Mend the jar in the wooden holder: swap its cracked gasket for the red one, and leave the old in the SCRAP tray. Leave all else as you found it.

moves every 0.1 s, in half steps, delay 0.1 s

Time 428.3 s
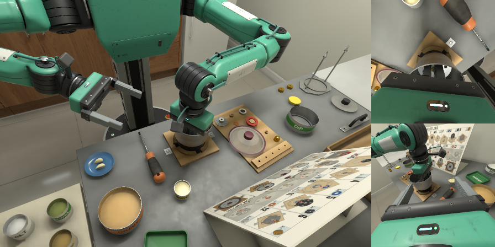C547 R469592342594526478477500403110e328554359 L506625344500600500418500557008e571577411

hold
L500498503500474500500e500498500
L500498503500430500500
L500498503500398500500
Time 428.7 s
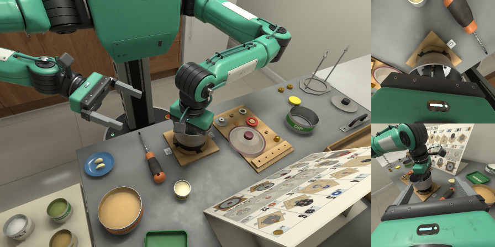C547 R469592342594526478477500403110e328554359 L506625344500600500411500545008e571576411

L500498503500388500500e497504497
L500500503500386500500
L500500503500384500500
L500500503500384500500
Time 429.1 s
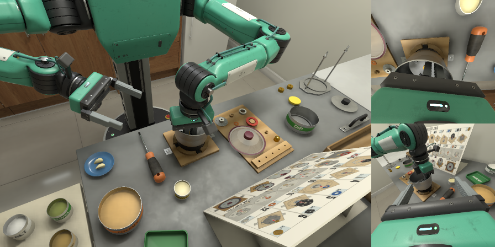C547 R469592342594526478477500403110e328554359 L506625344500600500406500466008e571577411

L500500503500386500500
L500500503500386500500e495502496
L500500503500386500500
L500500503500386500500
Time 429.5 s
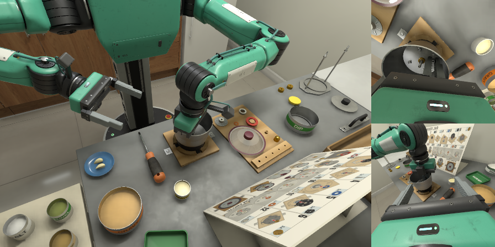C547 R469592342594526478477500403110e328554359 L506625344500600500453500412008e571579411

L500500503500384500500
L500500503500386500500
L500500503500386500500
L500500503500386500500e496510499
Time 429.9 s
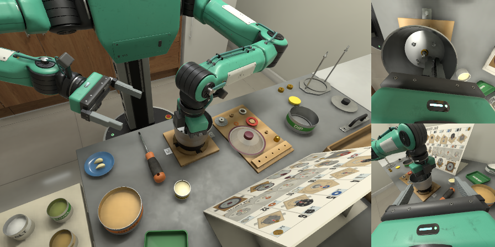C547 R469592342594526478477500403110e328554359 L506625344500600500544500410008e571581411

L500500503500386500500
L500500503500384500500
L500500503500386500500e497512500
L500500503500410500500
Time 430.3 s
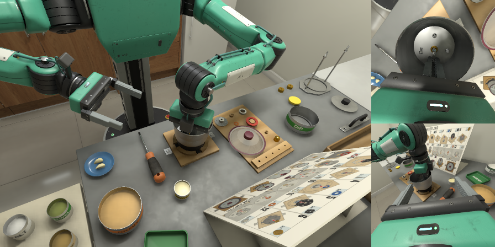C547 R469592342594526478477500403110e328554359 L506625344500600500593500463008e570584411

L500500503500456500500
L500500503500488500500
hold
hold
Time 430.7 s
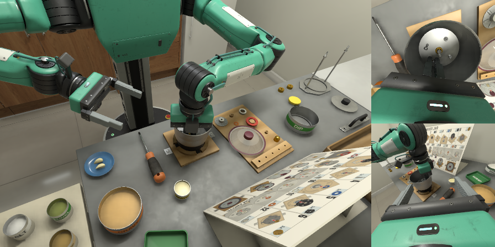C547 R469592342594526478477500403110e328554359 L506625344500600500600500503008e570585411

L500500503500502500510
L500500503500502500507
hold
L503498503500500500500
L502492504
